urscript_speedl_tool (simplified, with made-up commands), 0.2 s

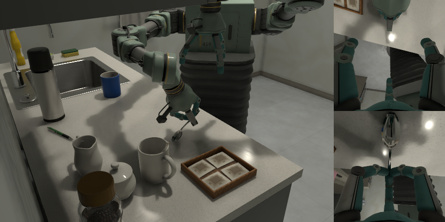R 67 450 797, 35 86 36, -31 -25 92, 1, tips 0 -10 132, 8 5 133, -5 2 131. L 121 277 853, 0 100 0, -98 0 21, 142, tips 0 82 147, 71 -41 147, -71 -41 147. Camera 505, -1 47 88, 100 3 0

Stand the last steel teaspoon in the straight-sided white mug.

right: speedl(in_tool([0.004, 0.000, 0.000, 0.00, 0.00, 0.00]), a=5)
right: rq_move(255)
right: set_thumb([0.000, 0.000, 0.000])
right: set_index([0.000, 0.000, 0.000])
right: set_middle([0.000, 0.000, 0.000])
left: speedl(in_tool([0.000, 0.000, 0.000, 0.00, 0.00, 0.00]), a=5)
left: rq_move(0)
left: set_thumb([0.000, 0.000, 0.000])
left: set_index([0.000, 0.000, 0.000])
left: set_middle([0.000, 0.000, 0.000])
